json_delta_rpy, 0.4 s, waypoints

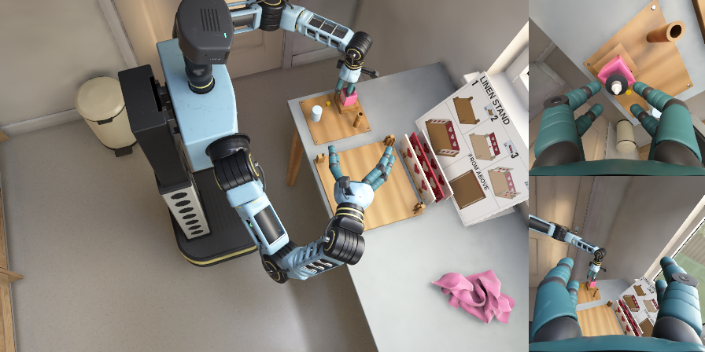R 348 -335 537, 54 84 -7, 78 -47 41, 112, tips 19 -66 131, 19 66 131, -19 66 131, -19 -66 131. L 555 77 118, 0 0 -100, -63 -77 0, 41, tips 18 29 131, 19 -29 131, -19 -28 131, -19 28 131. Base. Camera -4 -662 1475, 12 34 -93, 95 -31 1

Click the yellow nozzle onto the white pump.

{"right": {"rotation": {"roll": 0.0, "pitch": 0.1, "yaw": 0.0}}, "left": {"position": {"x": -41.9, "y": -2.3, "z": 5.5}, "rotation": {"roll": 0.2, "pitch": 0.9, "yaw": 26.4}, "grip": 0.36, "thumb": {"thumb_x": -0.1, "thumb_y": 0.2, "thumb_z": -0.1}, "index": {"index_x": 0.0, "index_y": 0.3, "index_z": 0.0}, "middle": {"middle_x": 0.0, "middle_y": 0.3, "middle_z": -0.2}, "ring": {"ring_x": 0.0, "ring_y": -0.3, "ring_z": -0.2}}, "base": {"forward": 0.1, "left": 0.0, "turn_left": 0.0}}
